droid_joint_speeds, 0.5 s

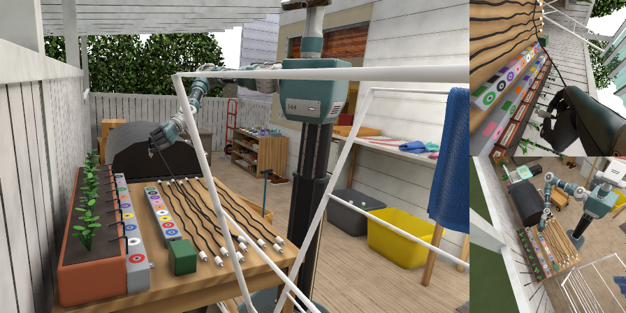R joints 67 94 -101 123 -29 -19 41, 488 -359 175, 75 -41 -52, 49 87 2, 2, tips 17 35 106, 18 58 108, 6 45 62, -10 43 56, -22 42 51. Torso joints 810. Base. Camera 1053 484 421, -76 -61 -25, -64 77 6

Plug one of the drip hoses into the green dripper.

[0.16, -0.53, -0.15, -0.24, 0.37, -0.86, -0.05, 1.00, 0.002, 0.012, -0.006, 0.002, -0.010, -0.006, 0.000, 0.000, 0.000, 0.000, 0.000, 0.000, 0.000, 0.000, 0.000, 0.002, 0.000, 0.000, 0.000]
